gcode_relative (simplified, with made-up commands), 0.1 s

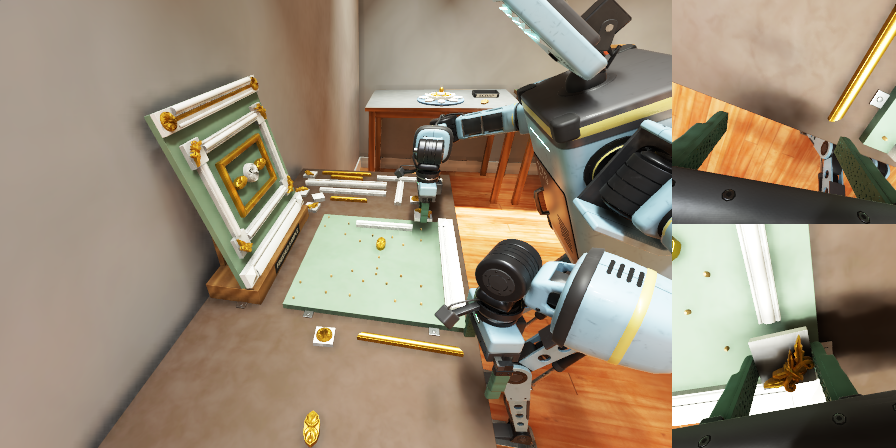R 405 -77 73, 0 0 -100, 9 -100 0, 53. L 299 452 96, 0 0 -100, 19 -98 0, 110. Base. Camera 441 850 623, 22 -81 -54, -97 -24 -5

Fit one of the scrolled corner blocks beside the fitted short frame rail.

T1 G91 G1 X-0.2 Y2.0 Z-6.3 A0.2 B0.2 C-0.7 S43.0
